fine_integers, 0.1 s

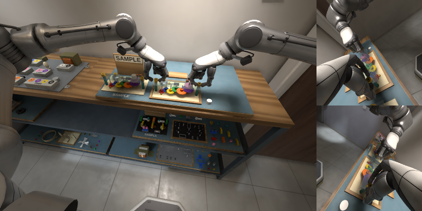R 597 -88 945, -1 -2 -100, 8 100 -2, 4, tips 17 35 122, 19 64 123, 7 47 75, -10 43 66. L 599 101 946, 0 2 -100, -8 100 2, 9, tips 17 -33 122, 18 -70 123, 7 -47 71, -11 -45 63. Base. Camera 134 13 1296, 67 11 -74, 16 -99 0
59716,-8847,94469,-1276,-31321,278,405,1720,3535,12182,1873,6393,12317,701,4726,7472,-1050,4326,6646,59861,10132,94612,1258,-31351,-279,939,1678,-3306,12231,1814,-7039,12332,652,-4691,7146,-1059,-4501,6330,0,0,0

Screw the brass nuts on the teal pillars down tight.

59703,-8903,94513,-8295,-30256,96,0,1708,4366,11996,1974,5658,11963,701,4726,7172,-1050,4326,6346,59738,10127,94649,8160,-30351,-137,1040,1680,-3118,12231,1813,-7035,12334,652,-4691,7746,-1059,-4401,6830,2,-2,0
